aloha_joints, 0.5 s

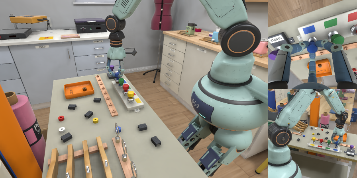R joints 34 30 105 8 38 -90, 389 -272 71, 1 0 -100, 65 76 1, 21, tips 0 -18 146, 16 8 146, -16 9 146. Torso joints 271. Base. Camera 507 478 412, -23 -84 -50, -96 26 1
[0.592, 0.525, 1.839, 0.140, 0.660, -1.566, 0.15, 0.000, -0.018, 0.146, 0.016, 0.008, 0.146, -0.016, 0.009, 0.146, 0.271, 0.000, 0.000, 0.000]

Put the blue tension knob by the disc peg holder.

[0.592, 0.517, 1.841, 0.137, 0.663, -1.841, 0.04, 0.000, -0.005, 0.139, -0.001, -0.001, 0.136, 0.003, -0.002, 0.135, 0.271, 0.000, 0.000, 0.000]
